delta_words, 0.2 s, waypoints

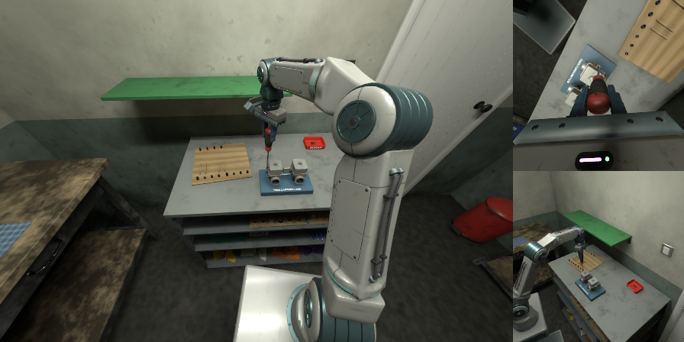R 47 382 553, 1 100 1, -68 0 74, 31. Camera 672, 0 72 69, 100 0 0

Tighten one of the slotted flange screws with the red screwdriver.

R down 2 away 1 cw 29 close 8
